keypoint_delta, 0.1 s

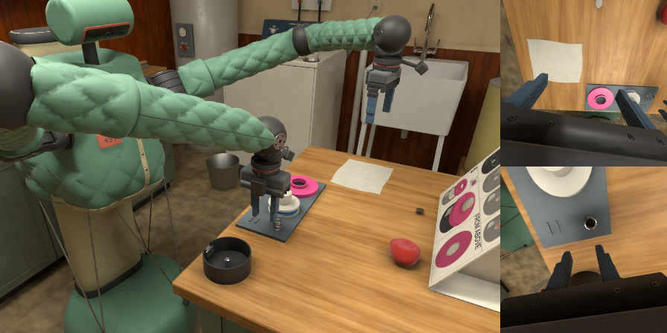R 34 522 747, -1 100 0, 88 1 -48, 38. L 353 338 962, 0 100 0, -63 0 -78, 110. Camera 1375, 0 46 89, 100 0 0

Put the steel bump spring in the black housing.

R526503517501500501501499501 L500500500500500500500500500
